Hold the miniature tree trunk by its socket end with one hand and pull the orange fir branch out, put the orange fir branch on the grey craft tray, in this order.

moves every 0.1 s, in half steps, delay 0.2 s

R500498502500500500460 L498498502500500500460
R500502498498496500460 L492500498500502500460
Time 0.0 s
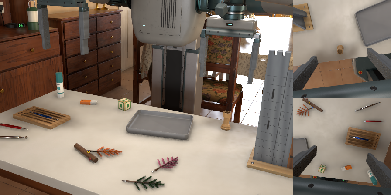C521 R437552481500600500410500543128e386496548 L554570475500600500410500543128e637514490

R504508488496492500460 L480502490498508502460
R509522472492484498460 L457506477498516504471
R515536452486474498460 L433510462496526506500
R520548437482464496472 L413514450494534506500
R524554427480460496500 L401518442492540508500
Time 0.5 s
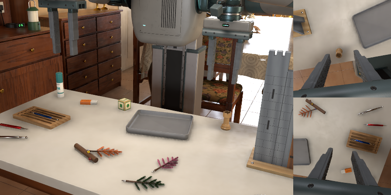C521 R438554478500600497407501537037e386497547 L550571473499600500412499548061e635515488

R526558425478458497500 L397520440492542508500
R528558425478458497500 L397522440492542510500
R528558427478458497500 L397524442492540510500e421514458
R528558429478458497500 L395526443492540510500
R528560429476458497500 L395526443492542510500
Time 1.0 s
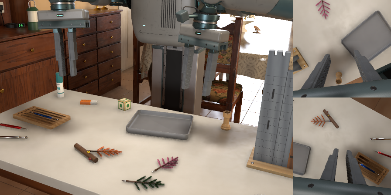C521 R443567462506599484401507507020e390507543 L529575460492600497431497572061e619518478

R530560431476456497500e524550479 L395528445492542508500
R530562433476456497500 L397532446492542510500
R530564435478458497500 L397538446492542510500e411528474
R530566437478458497500 L399542448492540510500e413524478
R533568439478458497500 L399546452492540510500
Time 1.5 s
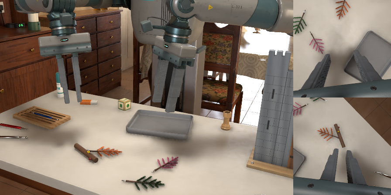C521 R449580446515595472404508474020e394518538 L506582448485599497457496590061e600522470

R531568445478458497500 L405552458492540510500
R531564451478462497500 L413556464492538510500
R525556461480466498500 L429554474492532508500
R523548471484472498500 L444550483492526506500
R516536482488480498500 L462538491494520506500
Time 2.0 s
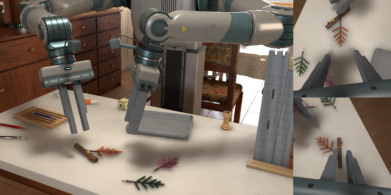C521 R456595433527590465417504445020e401530535 L485593438477597499486497599061e583528467

R512524490490486498500 L476528497496514504500
R506514496 L488516500
L494506502
hold
hold
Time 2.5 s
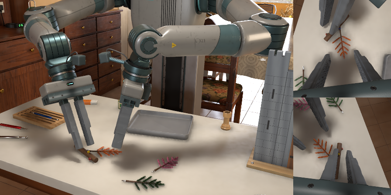C521 R459602429533587462425500434020e405538534 L479601436475597500498500600061e576534467

hold
hold
hold
R500496506 L500496504
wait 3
L498498504500502500500
R508498502 L492502504
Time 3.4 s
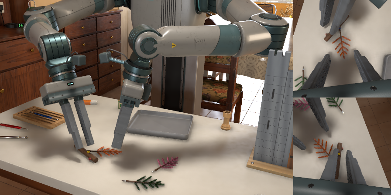C521 R459602430533587462424500434020e404538534 L479601436474597499498500600061e576534467

R514502500 L484508504
R518512500500498500500 L478518505
R514524500 L476526505
R508528500 L478528505
R504526502 L482526504
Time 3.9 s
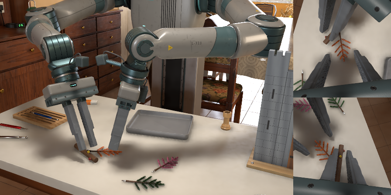C521 R461604429533587462425500434020e406539533 L476603436474597500498500600061e574535467

R500516502 L488518502
R500510504 L492510504
hold
hold
L500498502
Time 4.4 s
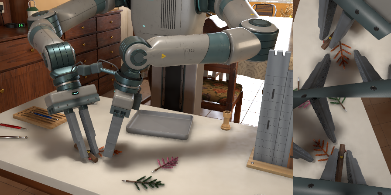C521 R462608429533587462425500434020e408542533 L473608437474597500499500600061e570538467

R500498502500500500480
hold
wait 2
R498494504
R498490504
R498484504
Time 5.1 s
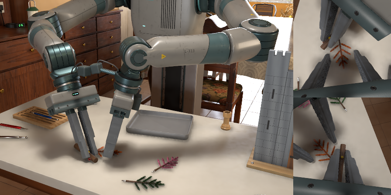C521 R462609429533587463425500434013e408542533 L473608437474597500499500600061e570538467

R500480502
R500482502
hold
hold
hold
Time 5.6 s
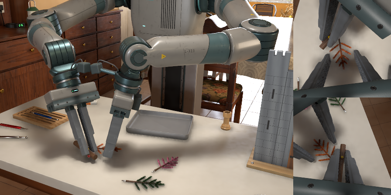C521 R462606429533587463425500434013e407541533 L473608437474597500499500600061e570538467

L498498502
L498498500500498500474
hold
hold
hold
hold
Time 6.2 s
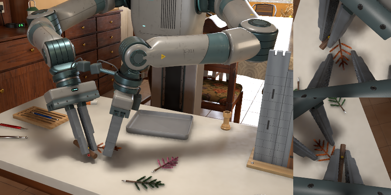C521 R462606429533587462425500434013e407541533 L473608437474597500498500600046e570538467

L502498502
L504498502498502498500
L510498500
L514498500500504498500
L520500498500506498500
L524500497500506498500
L530500499e520494502
L534498501500502500500
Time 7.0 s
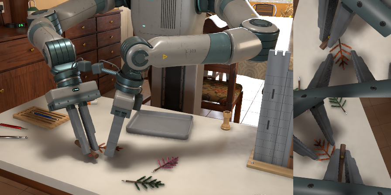C521 R463606429534586462425500434013e407541533 L474608436474597500501500600046e571538467

L534496503
L524492505
L516494504
hold
hold
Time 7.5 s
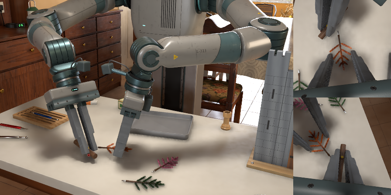C521 R462606429533587463425500434013e407540533 L480608436474597500503500600046e577537467

hold
R500504504 L502484506
R500510504 L510468510500500498500
R500514504 L525448527
R500512502 L539436549500498496500
R500508502 L554436573500498494500
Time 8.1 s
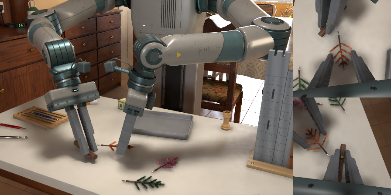C521 R462607429533587463425500434013e407541533 L482606436474597501503500600046e578536467

R500502502500500500513 L560446591502498494500
L564462602502498494500e564476510
L565478608502496494500
L565492610502498494500
R498496504 L565504610502498494500
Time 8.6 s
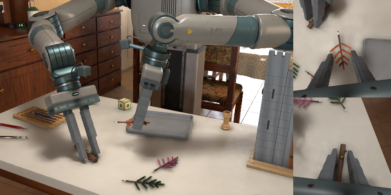C521 R462609429533587463425500434026e408542533 L493594451477597499501501600046e591530468

R498488504e500490498 L561518605502498494500
R496478506 L554530595502498494500
R492456510 L540540575504498494500
R486440518 L527542553
R473422533 L515536532
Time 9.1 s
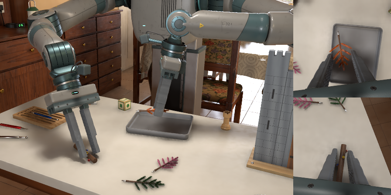C521 R462607429533587463425500434026e407541533 L507596473481598499499501600046e604530472

R459416545 L508526516500500498500
R453428555 L502514508
R453446555e441472537 L500506504
R463470547
R473482533
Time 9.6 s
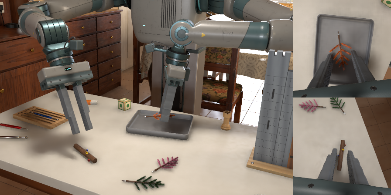C521 R456592436533587462425499434026e397533538 L511603480483599500498500600046e606534474

hold
hold
R498498504
hold
hold
